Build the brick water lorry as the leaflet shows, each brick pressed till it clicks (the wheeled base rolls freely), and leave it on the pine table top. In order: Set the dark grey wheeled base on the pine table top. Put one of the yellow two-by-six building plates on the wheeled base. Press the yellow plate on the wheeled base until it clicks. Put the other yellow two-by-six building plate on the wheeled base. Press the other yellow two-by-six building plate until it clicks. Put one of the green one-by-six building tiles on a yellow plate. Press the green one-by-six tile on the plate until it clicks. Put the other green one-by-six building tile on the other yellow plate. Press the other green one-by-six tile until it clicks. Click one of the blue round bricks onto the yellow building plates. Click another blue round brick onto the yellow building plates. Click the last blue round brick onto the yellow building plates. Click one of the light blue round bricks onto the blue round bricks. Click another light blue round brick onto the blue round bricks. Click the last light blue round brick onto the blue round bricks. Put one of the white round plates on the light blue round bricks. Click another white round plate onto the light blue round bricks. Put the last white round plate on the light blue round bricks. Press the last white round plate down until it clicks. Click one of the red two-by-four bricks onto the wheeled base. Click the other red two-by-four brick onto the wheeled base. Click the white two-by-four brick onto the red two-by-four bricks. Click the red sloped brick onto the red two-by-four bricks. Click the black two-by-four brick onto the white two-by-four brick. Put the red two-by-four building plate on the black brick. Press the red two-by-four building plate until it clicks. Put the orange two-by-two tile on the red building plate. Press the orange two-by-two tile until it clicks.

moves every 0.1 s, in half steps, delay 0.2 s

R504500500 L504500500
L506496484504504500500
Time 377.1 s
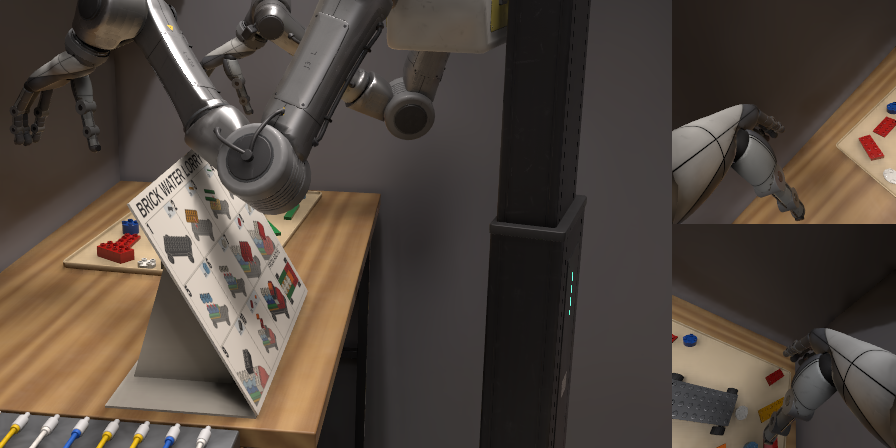C517 R441591736500600500407500538104t509490633i525612635m507613635r489613631e540589732 L396582615500600500593500463104t509510633i525388635m506387635r489387631e481579560

L508490456512510500500
L514482428518516500500
L523474406524518502500
L531464398526518508500
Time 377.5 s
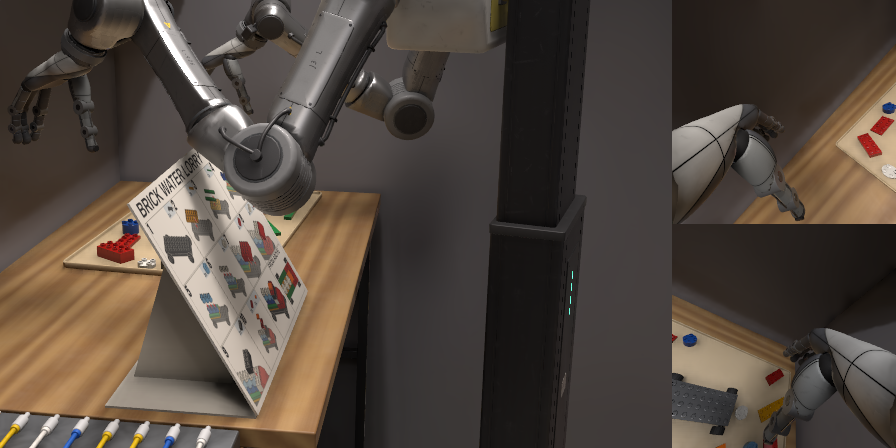C517 R441591737500600500407500537104t509490633i525612635m507613635r489613631e540589732 L396580609500600505591502458104t509510633i525388635m506387635r489387631e483578556

L539458400524518512500e544484448
L547454406522516514500e546486456
L555452410520514514500e546486462
L560454414516514516500e546486468
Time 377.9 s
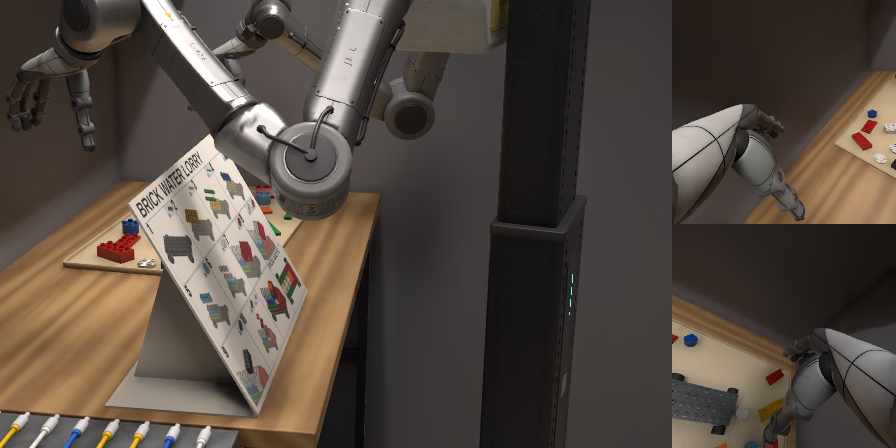C517 R441591736500600500407500537104t509490633i525612635m507613635r489613631e540589732 L403572589496597522583516447104t509510633i525388635m506387635r489387631e497575541

L566456420514512516500e546486472
L572458424510510514500e546488476
L580462428508510512500e546488482
L584466432506508510500
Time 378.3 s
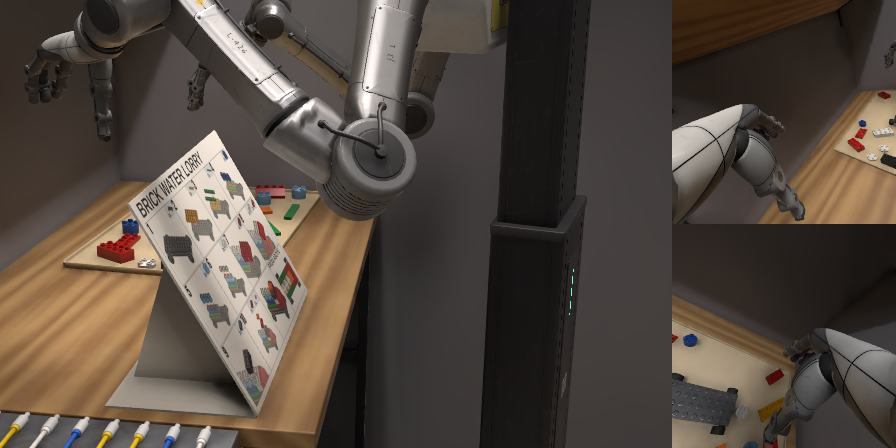C517 R441591736500600500407500537104t509490633i525612635m507613635r489613631e540589732 L415562571486593534575532442104t509510633i525388635m506387635r489387631e513572533

L588470437504506508500
L594478441502506504500
L598486445500506502500e552486490
L600492449498504498500e552486494
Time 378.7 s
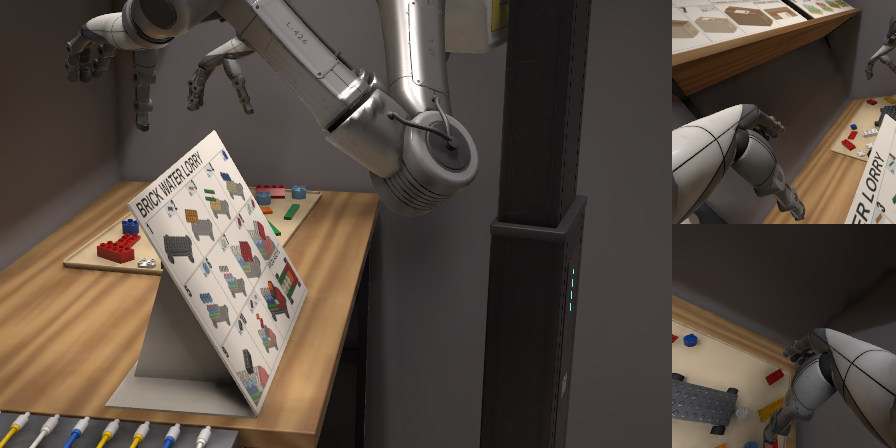C517 R441591736500600500407500537104t509490633i525612635m507613635r489613631e540589732 L433554557480591537569540440104t509510633i525388635m506387635r489387631e530569529

L600498453498502492500e554480494
L602504457496500488500e556474494
L604510459496498484500e558472494
L606514463496498480500e558470496
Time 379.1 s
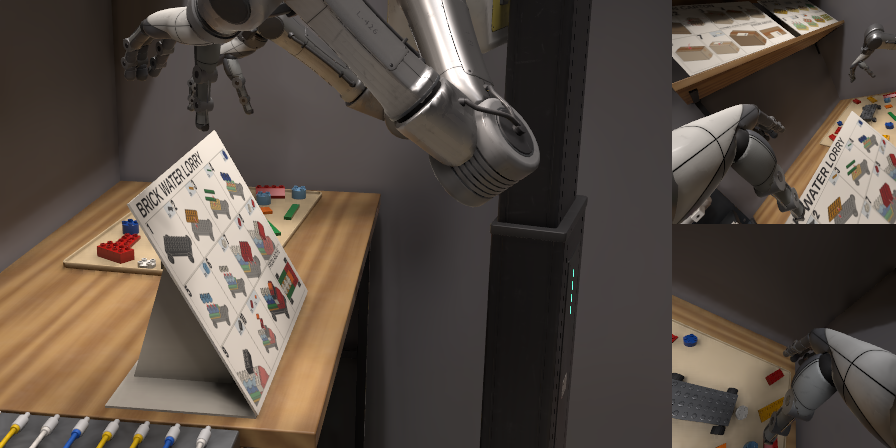C517 R441591736500600500407500537104t509490633i525612635m507613635r489613631e540589732 L454552546482592536569538438104t509510633i525388635m506387635r489387631e548566529

L606516465496496478500e556466498
L604518467494494474500e556464500
L606520471494494472500e554462502
L606518475496494470500e554460506
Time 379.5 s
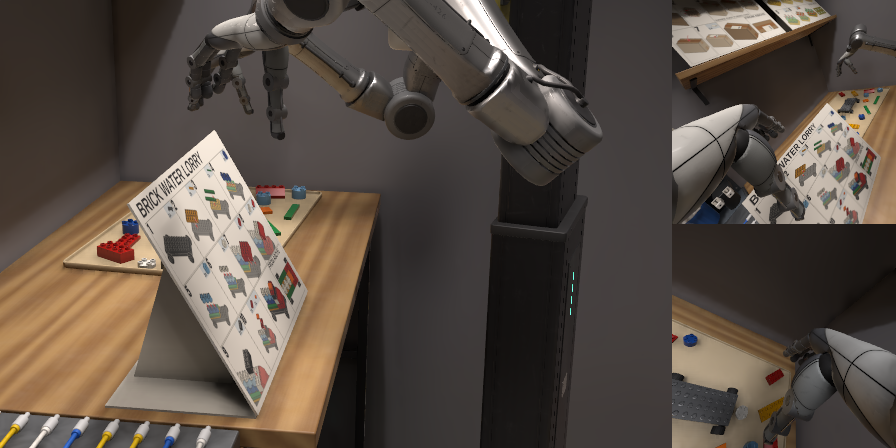C517 R441591736500600500407500537104t509490633i525612635m507613635r489613631e540589732 L476554538493594532575526439104t509510633i525388635m506387635r489387631e566559531

L604518477496492470500
L594516481496492472500
L580514484498492476500
L556508490500494482500
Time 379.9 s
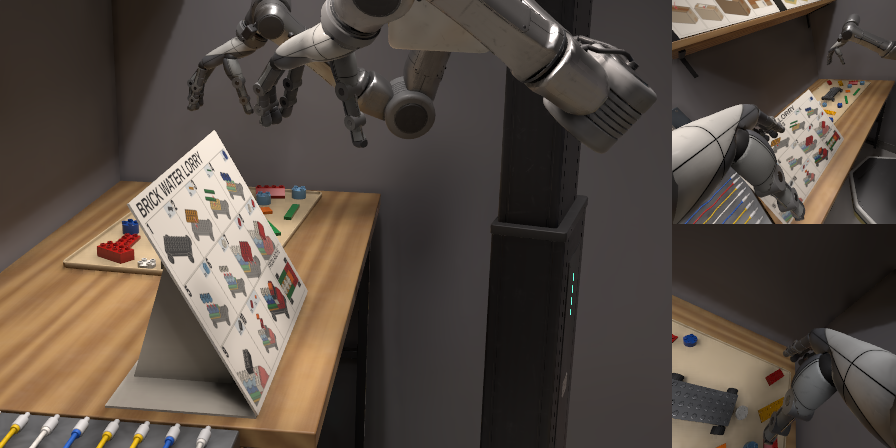C517 R441591736500600500407500537104t509490633i525612635m507613635r489613631e540589732 L498558533510595529582509443104t509510633i525388635m506387635r489387631e583550536

L526504496
hold
hold
hold
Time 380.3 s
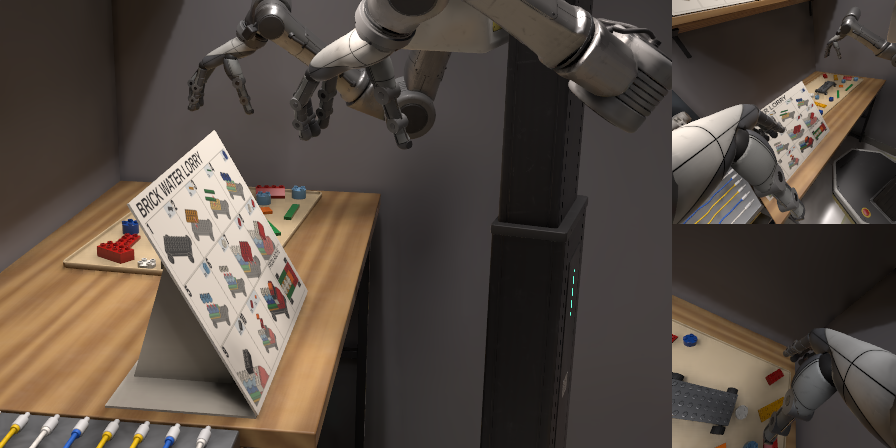C517 R441591736500600500407500537104t509490633i525612635m507613635r489613631e540589732 L508559531518594529584500446104t509510633i525388635m506387635r489387631e590545540

hold
L506502500
L508504500
hold
hold
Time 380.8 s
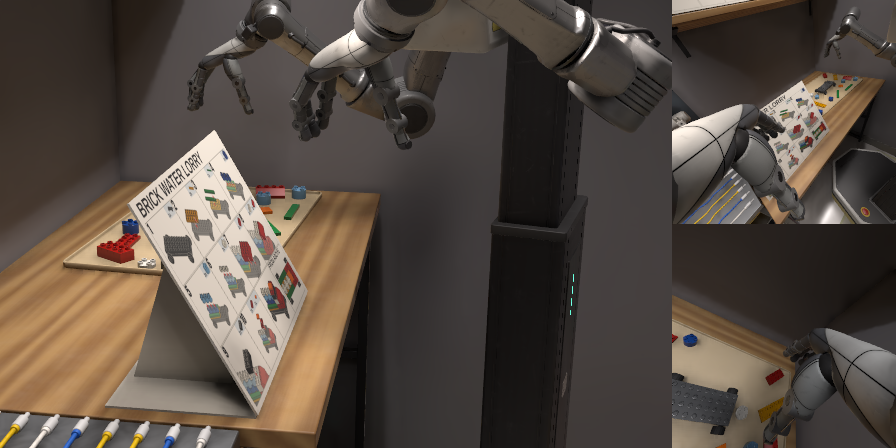C517 R441591736500600500407500537104t509490633i525612635m507613635r489613631e540589732 L508559531519594529584500446104t509510633i525388635m506387635r489387631e590545539

hold
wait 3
B498503501
B493512506
B486525511
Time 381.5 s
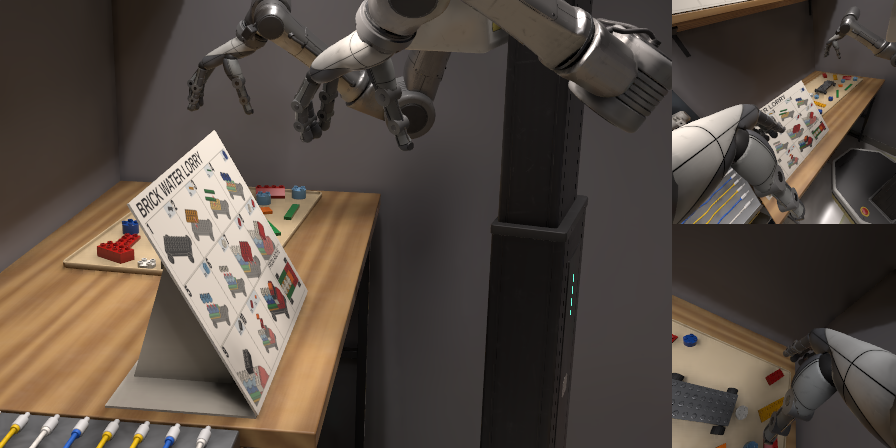C517 R441591736500600500407500537104t509490633i525612635m507613635r489613631e540589732 L508559531519594529584500446104t509510633i525388635m506387635r489387631e591545540

L504506490500500500500 B479536516
B473544520
L504506488 B470549523
B470550523
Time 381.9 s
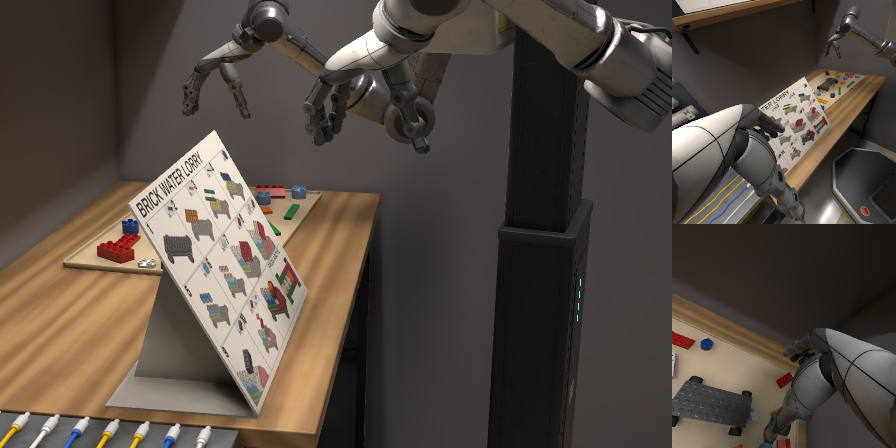C517 R440591723500600499406500535104t509490633i525612635m507613635r489613631e539589720 L513558520518594528585499448104t509510633i525388635m506387635r489387631e596545530

B472546522
B476539518
B483528513
B491516507
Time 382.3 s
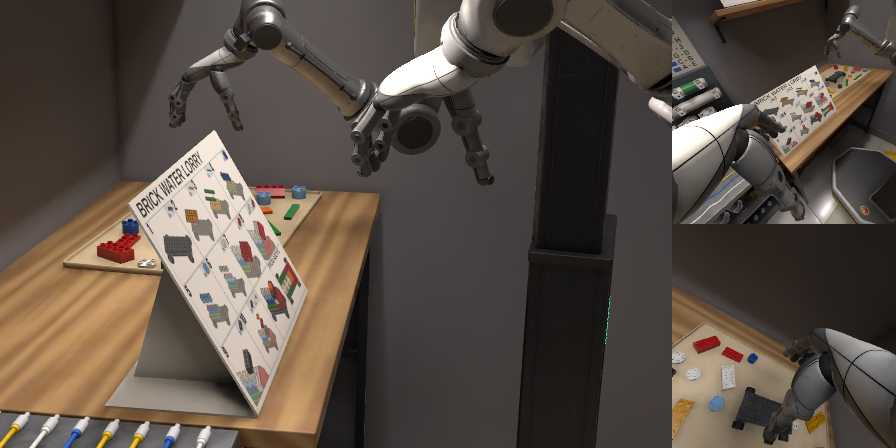C517 R440590689500600500404500528104t509490633i525612635m507613635r489613631e538589695 L526559491516594530589500454104t509510633i525388635m506387635r489387631e607545509

hold
hold
hold
hold
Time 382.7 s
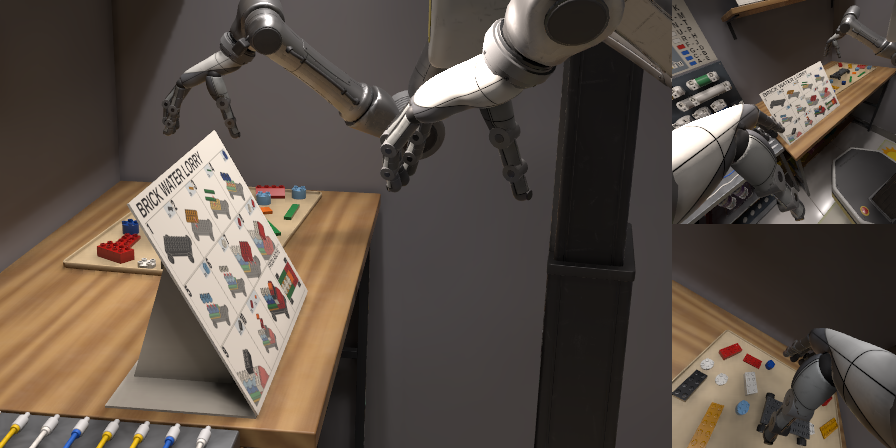C517 R440590676500600500403500526104t509490633i525612635m507613635r489613631e538588685 L531559481515594531590500456104t509510633i525388635m506387635r489387631e612545501

hold
hold
hold
hold
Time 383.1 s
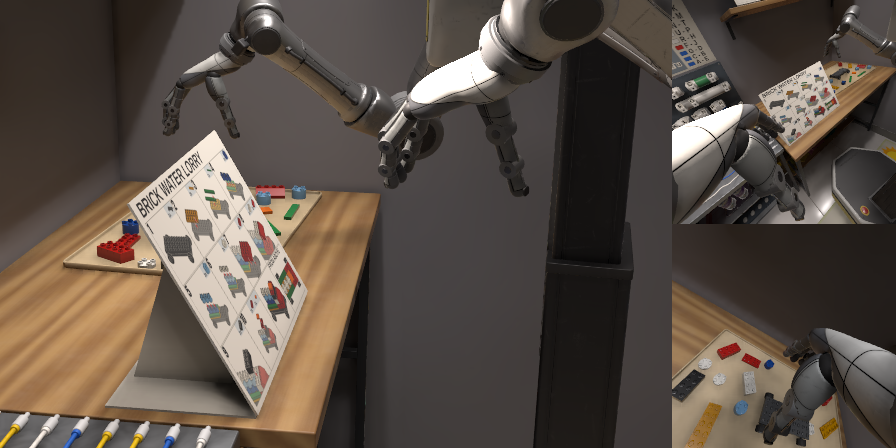C517 R440591677500600500403500526104t509490633i525612635m507613635r489613631e538588685 L531559482515594530590500456104t509510633i525388635m506387635r489387631e612545501

E492498
E470493
E438485
E405477
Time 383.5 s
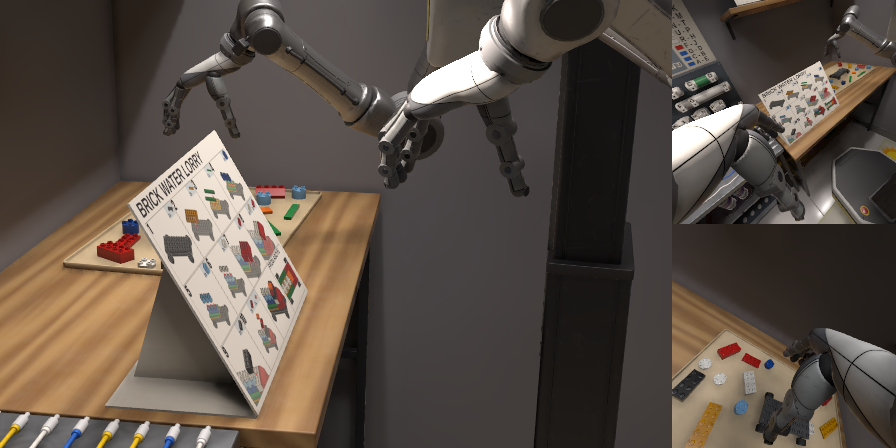C517 R440591677500600500403500526104t509490633i525612635m507613635r489613631e538588685 L531559482515594530590500456104t509510633i525388635m506387635r489387631e612545501

E378470
E364467
E364467
E379470
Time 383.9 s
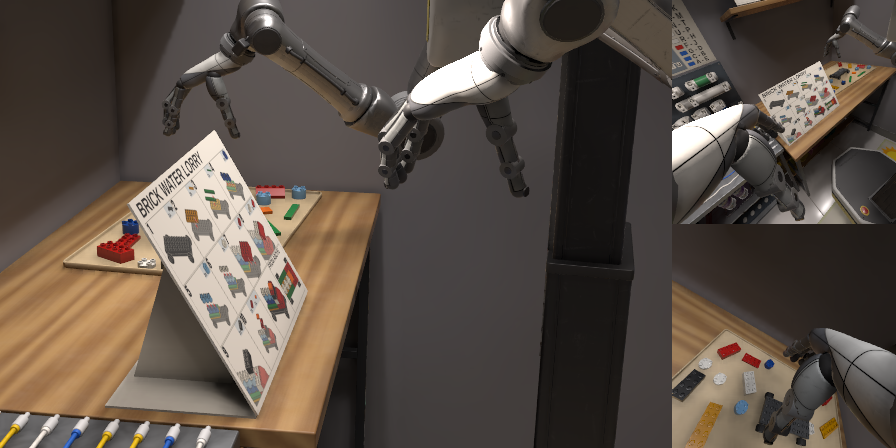C517 R440591677500600500403500526104t509490633i525612635m507613635r489613631e538588685 L531559482515594530590500456104t509510633i525388635m506387635r489387631e612545501

E408477
E444486
hold
hold
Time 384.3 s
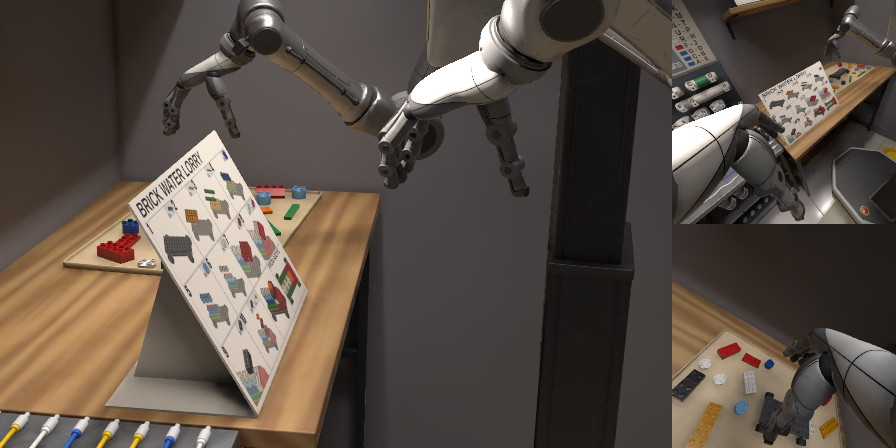C517 R440591677500600500403500526104t509490633i525612635m507613635r489613631e538588685 L531559482515594530590500456104t509510633i525388635m506387635r489387631e612545501

hold
hold
hold
hold
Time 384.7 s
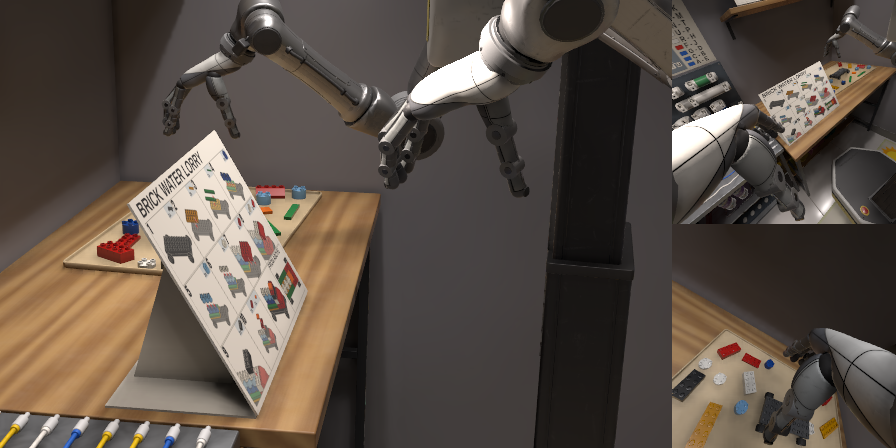C517 R440591677500600500403500526104t509490633i525612635m507613635r489613631e538588685 L531559482515594530590500456104t509510633i525388635m506387635r489387631e612545501

R505512518500498500500t500501500i500499500m500498500r500498500
R507528538500496500500t501505501i500495501m500495500r500495500
R507544559500492500500t501506500i500495500
R506554575499490502500t501505500i500495500m500495500r500495500
R507562583499490502500t500507501i500497500m500498500
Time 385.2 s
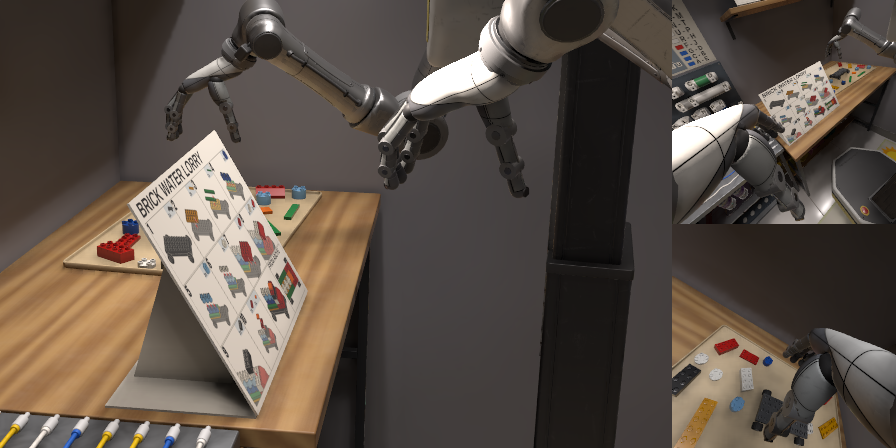C517 R440595682501600500403501524100t509493634i525609636m506609635r489610631e541589688 L531559482515594530590500456104t509510633i525388635m506387635r489387631e612545501

R507564583500490503500t500501500i500499500r500499500
R509568577500490503500t500499500m500499500
R507570568502492501500
R506564545500494500500
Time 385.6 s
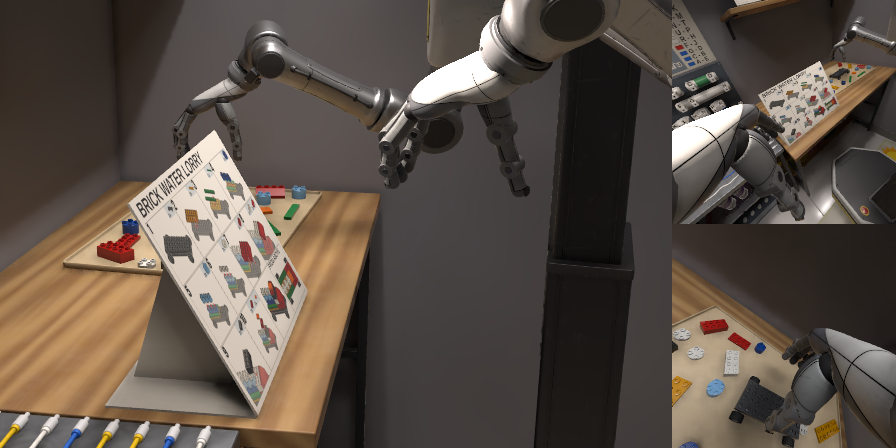C517 R441608699500600500401500516091t510499634i525605636m506607635r489606631e549588697 L531559482515594530590500456104t509510633i525388635m506387635r489387631e612545501

R504552522499494502500
R503530508r500499500
R505512504
hold
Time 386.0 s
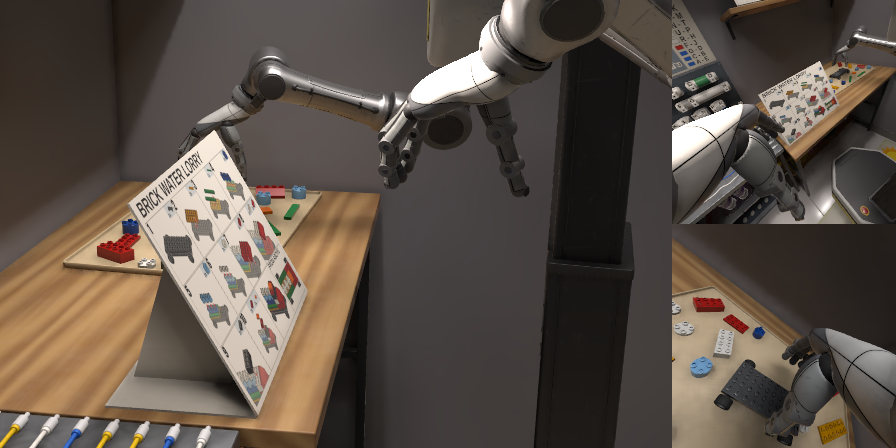C517 R441620707501600499401501511093t510497634i525605635m506606635r489607631e554587702 L531559482515594530590500456104t509510633i525388635m506387635r489387631e612545501

hold
hold
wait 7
R497522500t500501500r500498500
R492544501t500506501i500497501m500498500
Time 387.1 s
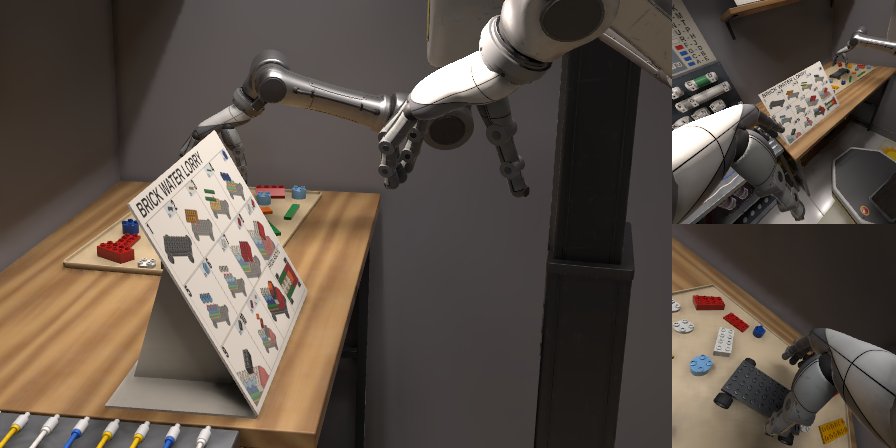C517 R442620707500600499401500511093t510497634i525605635m506606635r489606631e555587702 L531559482515594530590500456104t509510633i525388635m506387635r489387631e612545501

R492560501502500501500t500501500i500499500m500499500r500499500
R497564500t500504500i500498500m500499500r500499500
R503552500t500509500i500495500m500497500
R504532501t500499500i500501500m500499500
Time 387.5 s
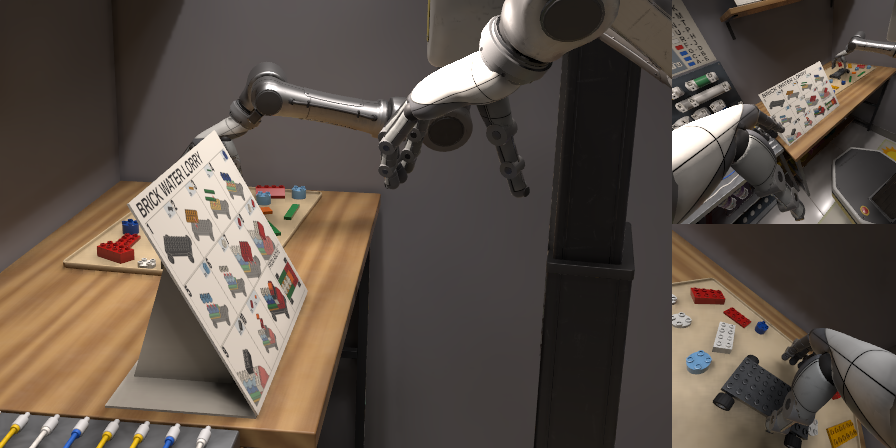C517 R440628707500600500401500511088t510500634i525603636m506605635r489604631e554588700 L531559482515594530590500456104t509510633i525388635m506387635r489387631e612545501

R504514501i500501500m500499500
hold
hold
hold
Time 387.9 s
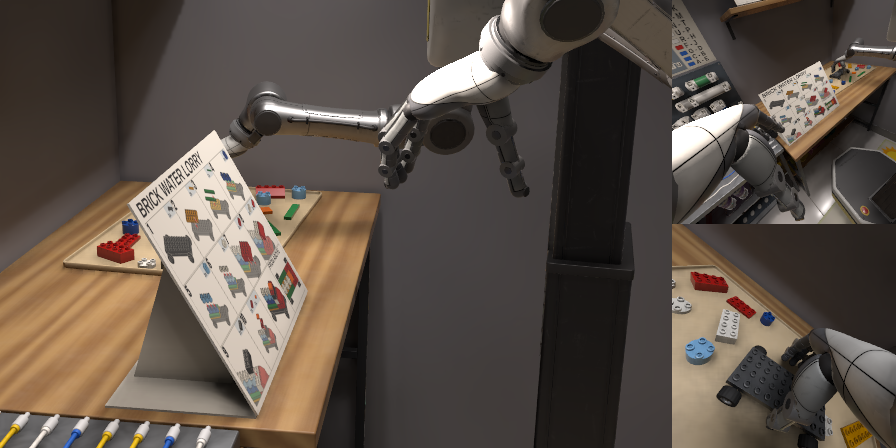C517 R440636707500600500401500511086t510501634i525603636m506603635r489604631e554588698 L531559482515594530590500456104t509510633i525388635m506387635r489387631e612545501

Rt500502500i500498500m500496500r500496500
Rt501503500i500496500m500495500r500495500
Rm500495500r500495500
Rt501503500i500496500m500495500r500495500
Rt501503500i500496500m500495500r500495500
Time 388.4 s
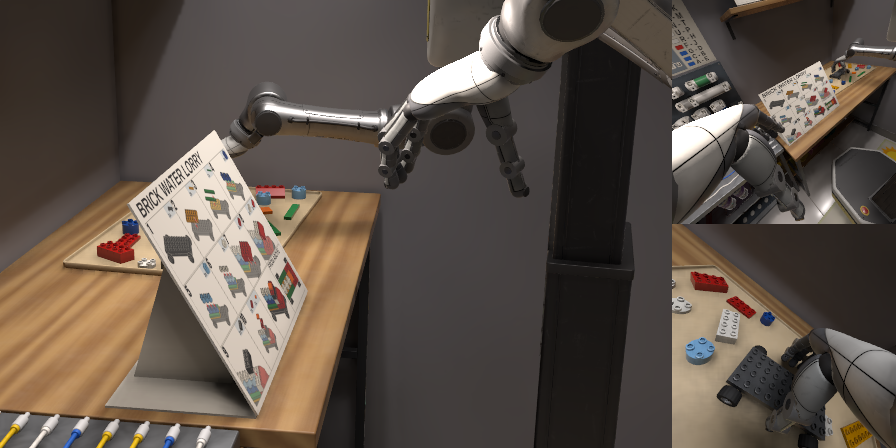C517 R440636707500600500401500511082t510501634i525600636m506599635r489600631e555588698 L531559482515594530590500456104t509510633i525388635m506387635r489387631e612545501

Rt501503500m500495500r500495500
Rt501503500i500496500m500495500r500495500
Rt501503500i500496500m500495500r500495500
Rt501504500m500495500r500495500
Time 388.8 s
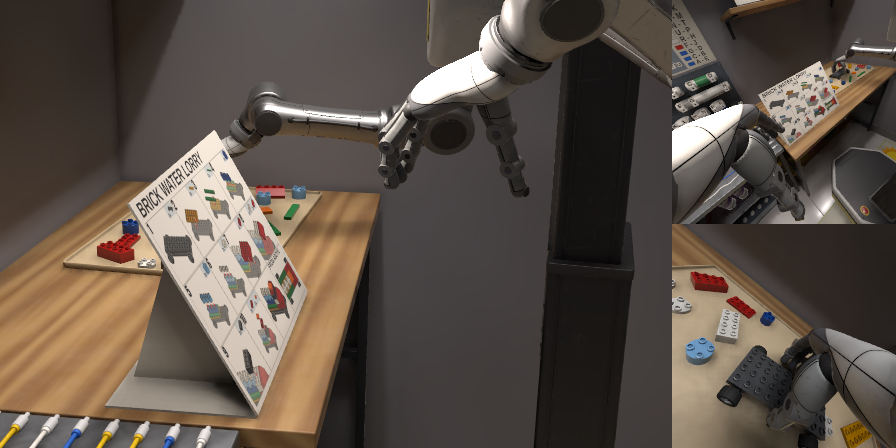C517 R440636707500600500401500511074t511505634i525596636m506593635r489594631e555588698 L531559482515594530590500456104t509510633i525388635m506387635r489387631e612545501

Rt500499500i500496500m500495500r500495500
Ri500496500m500495500r500495500
Ri500496500m500495500r500495500
Ri500496500m500495500r500495500
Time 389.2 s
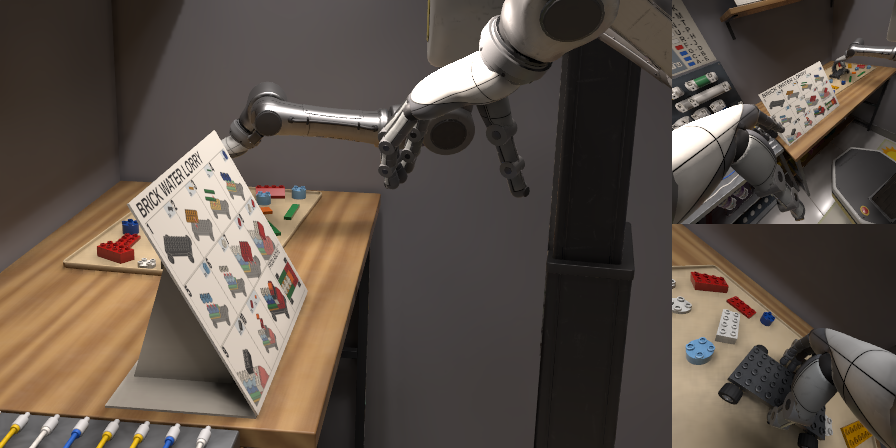C517 R440636707500600500401500511067t511506634i525591636m506587635r489588631e555588698 L531559482515594530590500456104t509510633i525388635m506387635r489387631e612545501

Ri500495500m500499500r500495500
Ri500495500m500501500r500495500
Ri500495500r500495500
Ri500495500r500501500
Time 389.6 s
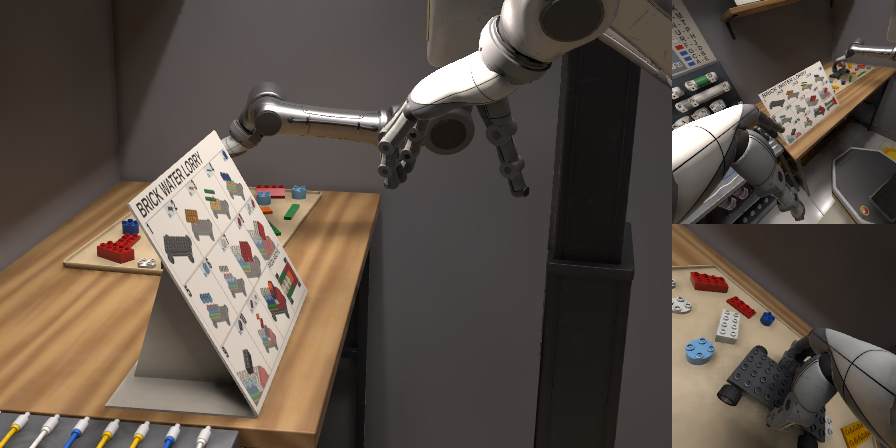C517 R440636707500600500401500511064t511504634i525586636m506584635r489582631e554588698 L531559482515594530590500456104t509510633i525388635m506387635r489387631e612545501

Ri500494500
Ri500499500r500499500
Rt500508500i500496499m500498499r500499500
Rt501515500i500494498m500496499r500498500
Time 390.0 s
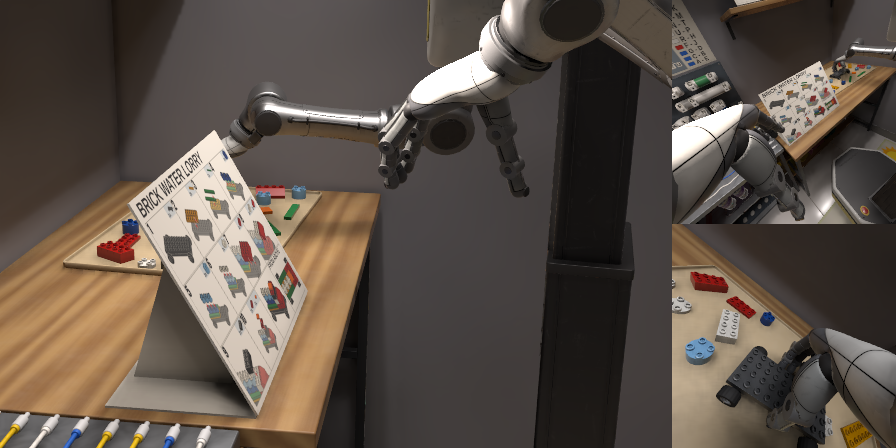C517 R440635707500600500401500511064t511503634i525581636m506585635r489582631e554588698 L531559482515594530590500456104t509510633i525388635m506387635r489387631e612545501

Rt501520499i499490498m500495499r500497499
Rt501518499
Rt501519499i499487498m500495499
Rt501518499
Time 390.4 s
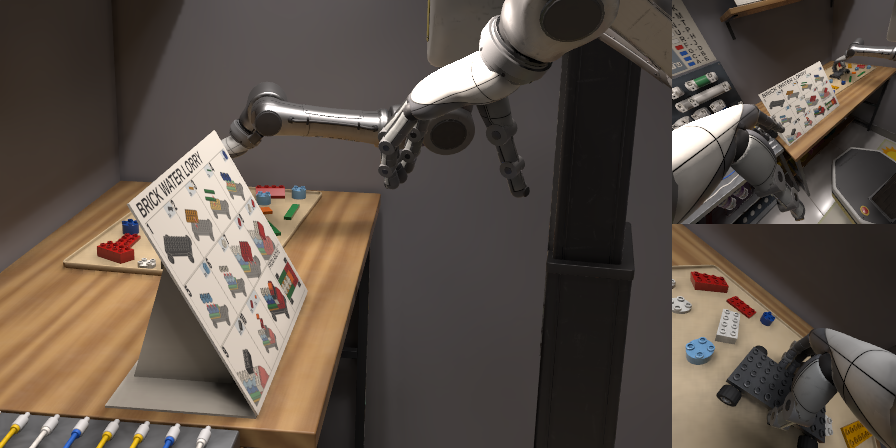C517 R440636707500600500401500511059t511506634i525582635m506582635r489581631e555588698 L531559482515594530590500456104t509510633i525388635m506387635r489387631e612545501

Rt501518499
Rt501519499i499488498
Rt501519499
Rt501519499
Rt501519499
Rt500519499
Rt500519499
Rt500519499
Rt500519499
Rt500519499
R502490501t500519499
R503470500t500519499
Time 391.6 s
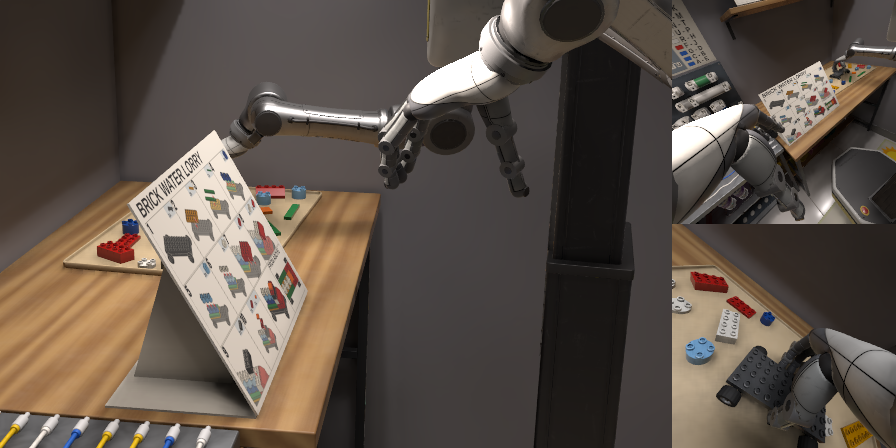C517 R440636707500600500401500511059t511506634i525581635m506581635r489581631e555588698 L531559482515594530590500456104t509510633i525388635m506387635r489387631e612545501

R521454503t500519499
R553452504t500519499
R584466507t500519499
R608490507t500519499
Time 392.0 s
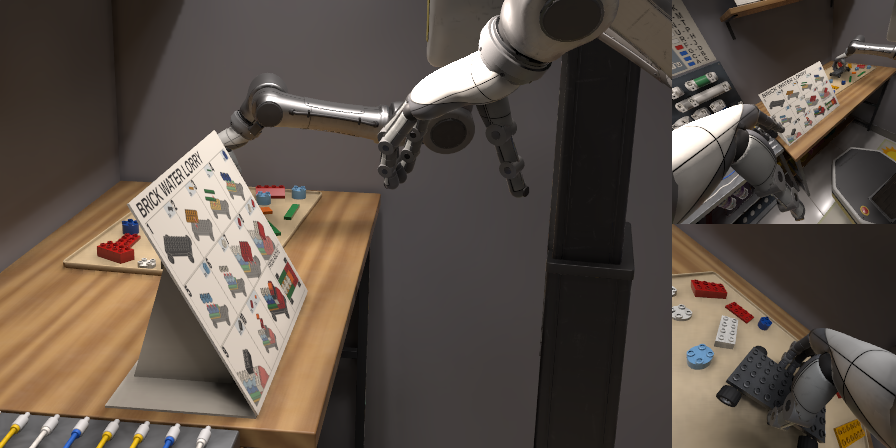C517 R441630707499600500401499511059t511506634i525581635m506581635r489581631e556588699 L531559482515594530590500456104t509510633i525388635m506387635r489387631e612545501

R618506508498502499500t500519499
R621510508t500519499
R621510508t500519499
R621508508t500519499
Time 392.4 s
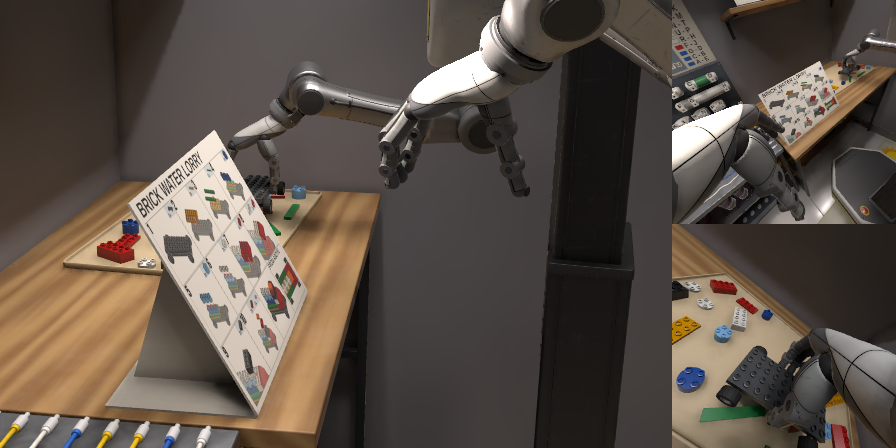C517 R462625709499600500401499512059t511506634i525581635m506581635r489581631e576588700 L531559482515594530590500456104t509510633i525388635m506387635r489387631e612545501

R619508507498502499500t500519499
R614506507t500519499
R595510507t500519499
R567520506t500519499
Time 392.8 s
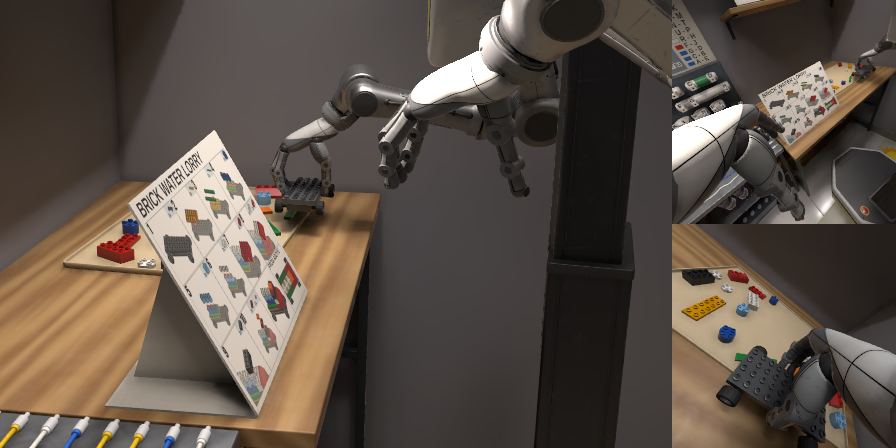C517 R487626710499600500401499512059t511506634i525581635m506581635r489581631e601584698 L531559482515594530590500456104t509510633i525388635m506387635r489387631e612545501

R539530505500500500500t500519499
R516536500t500519499
R506534500t500519499
R502530501t500519499
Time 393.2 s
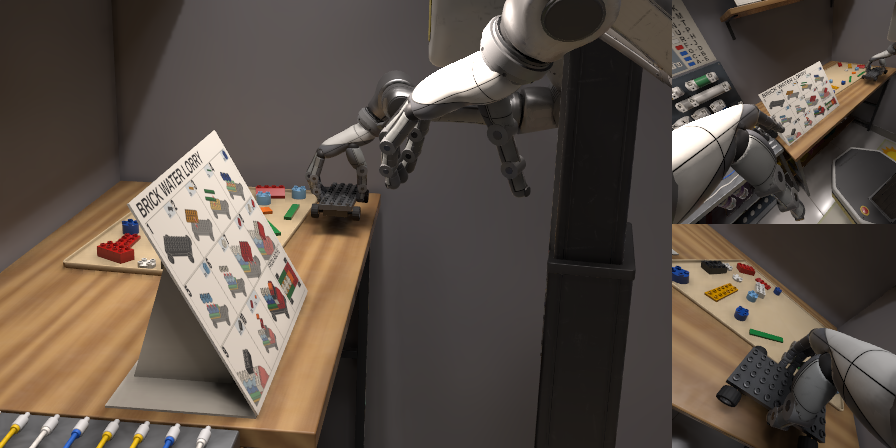C517 R502630711499600500401499513059t511506634i525581635m506581635r489581631e616578694 L531559482515594530590500456104t509510633i525388635m506387635r489387631e612545500

R503524503t500519499
R502516501t500519499
Rt500519499
R503504500t500519499
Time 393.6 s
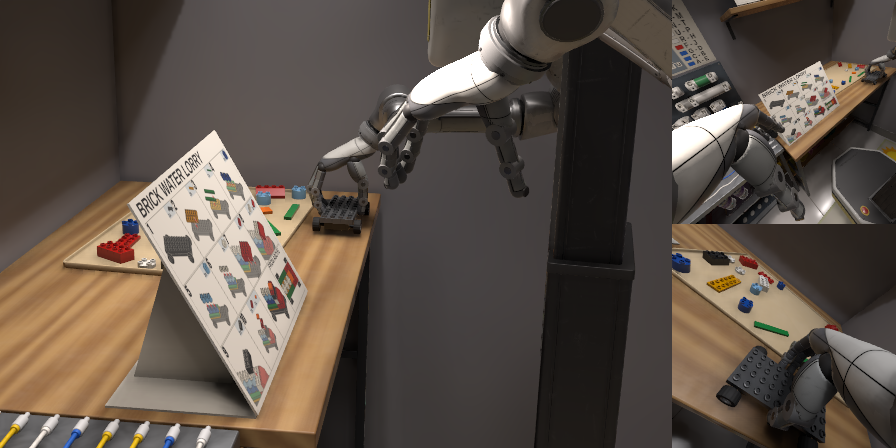C517 R502636711499600500401499513059t511506634i525581635m506581635r489581631e615579693 L531559482515594530590500456104t509510633i525388635m506387635r489387631e612545500

Rt500519499
Rt500519499
Rt500519499
Rt500519499
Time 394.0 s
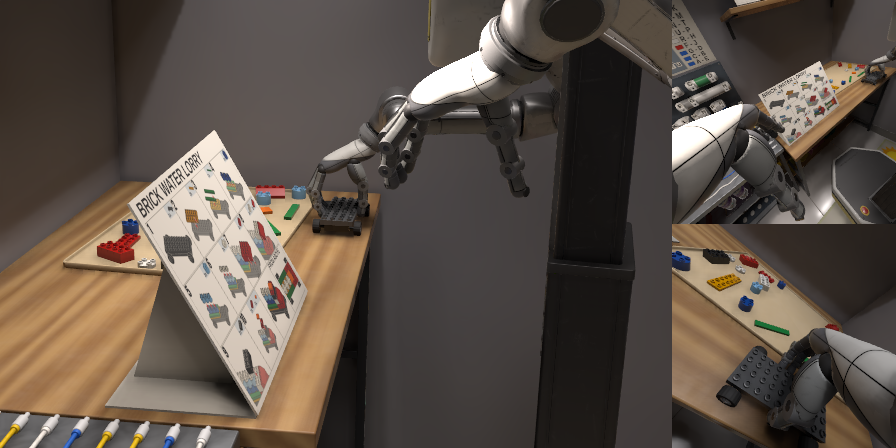C517 R502637711499600500401499513059t511506634i525581635m506581635r489581631e615579693 L531559482515594530590500456104t509510633i525388635m506387635r489387631e612545500

Rt499519499
Rt500510500i499494499m500498500r500499500
Rt500501500i500499500m500499500r500499500
Rt500499500i500501500m500501500r500501500
Rr500501500
Rt500499500i500501500m500502500r500502500
Ri500501500
Rt499496500i500505500m500505500r500505500
Rt499494500i500514500m500512500r500512500
Rt499492500i500517500m500516501r500518500
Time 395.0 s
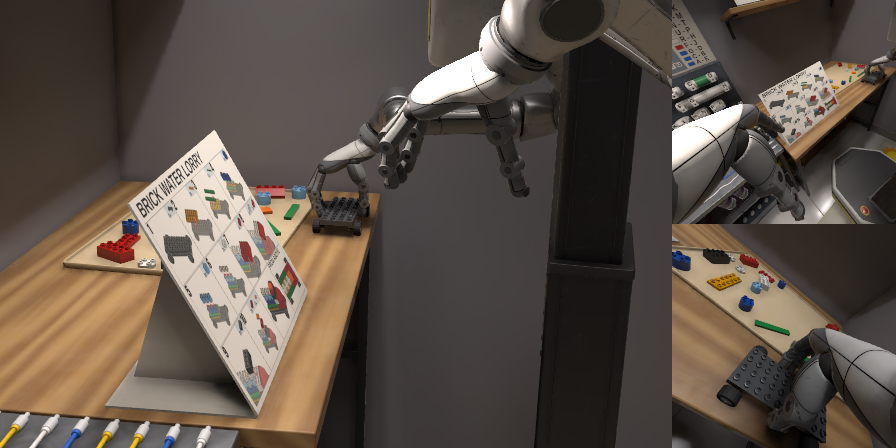C517 R502637711499600500401499513063t511504634i525583635m506583635r489583631e615579692 L531559482515594530590500456104t509510633i525388635m506387635r489387631e612545500

Rt499494500i500515500m500515501r500516500
Rm500509500
Rt500501500i500503500
hold
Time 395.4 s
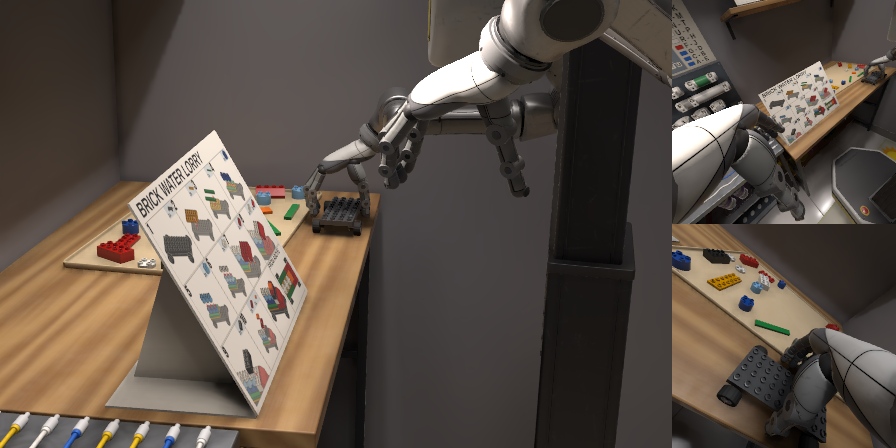C517 R502637711499600500401499513088t510495634i525600636m506599636r489600631e615579692 L531559482515594530590500456104t509510633i525388635m506387635r489387631e612545500

Rt500503500
Rt500503500
hold
Rt500502500
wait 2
R502480501
R502458501
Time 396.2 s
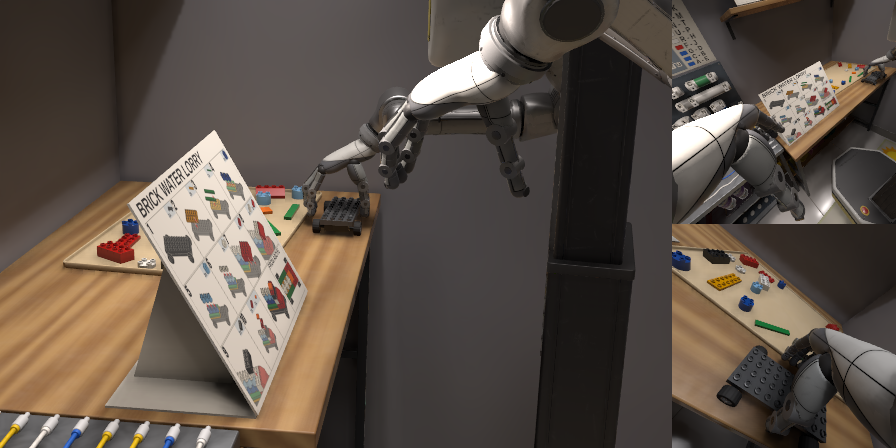C517 R502637711499600500401499513087t510499634i525603636m506603635r489603631e615579692 L531559482515594530590500456104t509510633i525388635m506387635r489387631e612545500

R504450501
R504454501
R503472503
hold
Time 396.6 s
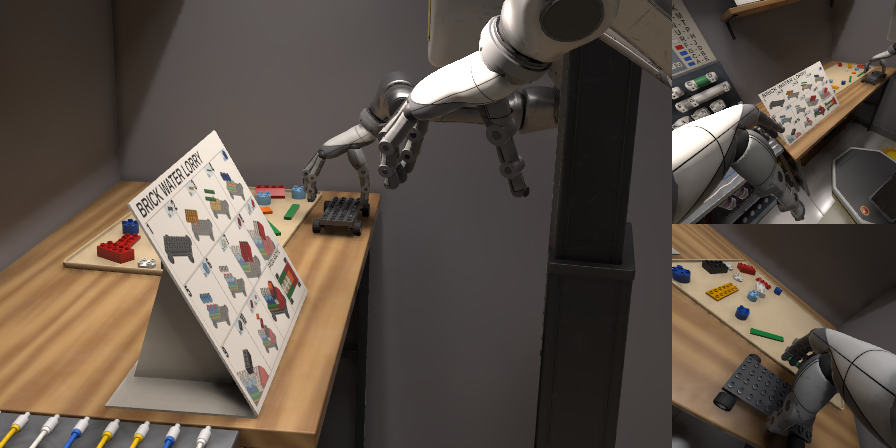C517 R502628711499600500401499513087t510499634i525603636m506603635r489603631e616578694 L531559482515594530590500456104t509510633i525388635m506387635r489387631e612545500

hold
R503502500
hold
Rt500499500i499501500m500493499r500499500
Rt499496500i496505500m499471491r499481498
Rt499493500i493507499m499450468r499451479
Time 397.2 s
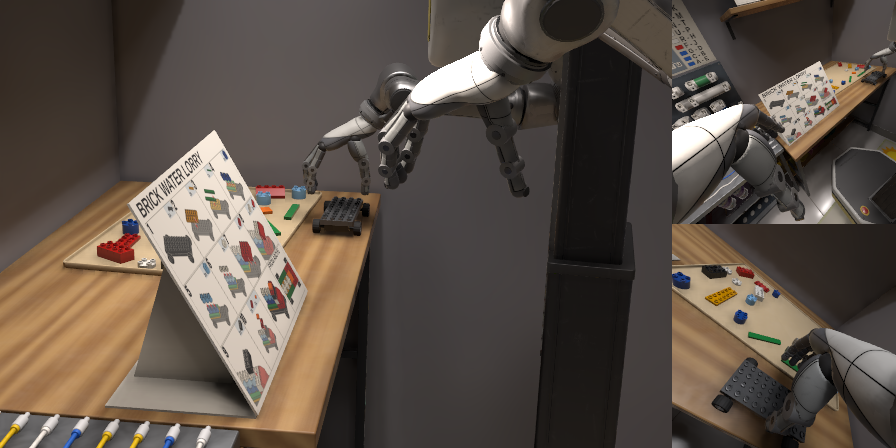C517 R502625711499600500401499513087t510499634i525603636m506603635r489603631e616577696 L531559482515594530590500456104t509510633i525388635m506387635r489387631e612545500

Rt499492500i493507499m500454451r500443453
Rt499494499i495504499m501474456r501463446
Rm501493476r502487465
Rm501499492
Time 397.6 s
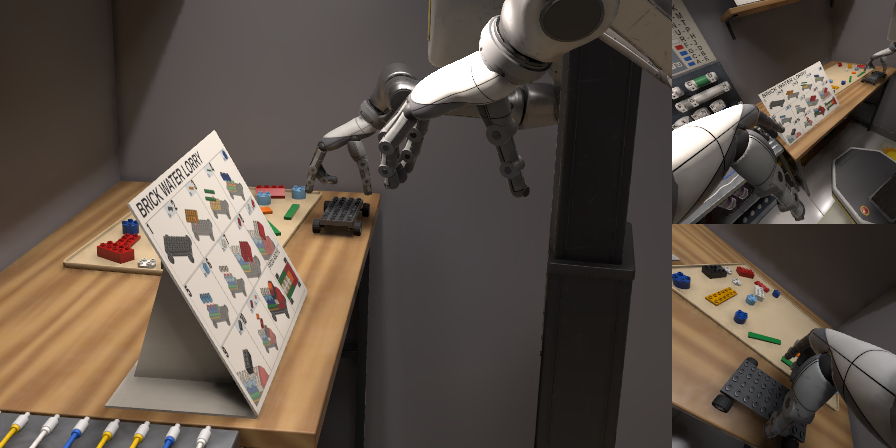C517 R502625711499600500401499513073t509493634i519610635m505554605r488555611e616577696 L531559482515594530590500456104t509510633i525388635m506387635r489387631e612545500

Rr500500494
R500502500500498500500t501504501i500498501
R485502484502484501500t501508501i500495501
R466502462503466503500t502511501i500492501r500500499
